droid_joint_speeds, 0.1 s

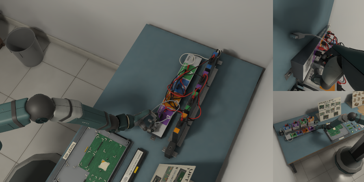R joints 48 81 70 -38 -69, 542 -576 59, 2 -86 -51, 100 1 3, 4, tips 18 33 107, 18 59 108, 7 45 65. Torso joints 768. Base. Camera 102 -811 1431, 36 27 -89, 47 -88 -7

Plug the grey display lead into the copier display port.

[0.00, 0.01, -0.01, 0.00, 0.00, 1.00, 0.000, 0.000, 0.000, 0.000, 0.000, 0.000, 0.000, 0.000, 0.000, 0.000, 0.000, 0.000, 0.00]
